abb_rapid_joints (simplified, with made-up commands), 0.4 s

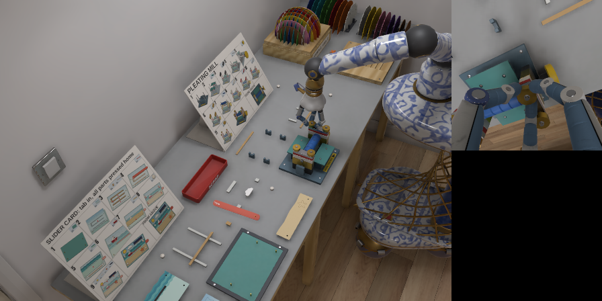R joints -84 52 -58 97 50 61 153, 405 349 125, 0 0 -100, -81 -59 0, 20, tips 0 -17 145, 16 3 145, -13 16 146. Torso joints 581. Base. Camera -49 1470 1290, 42 -54 -73, -84 -53 -9
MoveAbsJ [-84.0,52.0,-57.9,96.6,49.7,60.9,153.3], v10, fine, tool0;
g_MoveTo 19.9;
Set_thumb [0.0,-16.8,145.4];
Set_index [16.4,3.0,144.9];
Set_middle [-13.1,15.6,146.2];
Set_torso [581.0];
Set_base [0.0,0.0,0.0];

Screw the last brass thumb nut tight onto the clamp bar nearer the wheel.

MoveAbsJ [-85.9,54.5,-62.0,96.7,53.4,63.4,170.1], v50, fine, tool0;
g_MoveTo 5.0;
Set_thumb [0.0,-3.8,139.4];
Set_index [-3.7,7.5,135.8];
Set_middle [-1.4,-8.4,135.1];
Set_base [-0.1,-0.2,0.0];
